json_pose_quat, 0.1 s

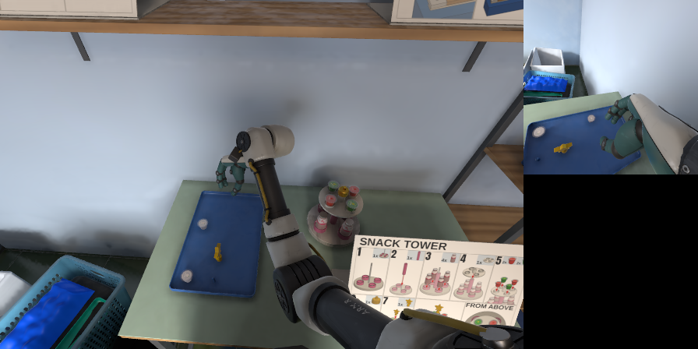R 581 -114 254, -13 29 -95, 91 41 0, 31, tips 15 24 124, 24 70 126, 7 70 125, -10 40 66, -22 39 59. Base. Head -20 43. Camera 82 -31 781, 68 -25 -69, -34 -94 0
{"arm": {"position": [0.581, -0.114, 0.254], "rotation": [0.134, -0.538, -0.828, -0.085], "gripper": 0.031, "thumb": [0.015, 0.024, 0.124], "index": [0.024, 0.070, 0.126], "middle": [0.007, 0.070, 0.125], "ring": [-0.010, 0.040, 0.066], "little": [-0.022, 0.039, 0.059]}, "base": [0.000, 0.000, 0.000], "head": [-0.352, 0.752]}

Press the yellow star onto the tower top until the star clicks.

{"arm": {"position": [0.573, -0.093, 0.221], "rotation": [0.152, -0.466, -0.868, -0.081], "middle": [0.007, 0.070, 0.124]}}
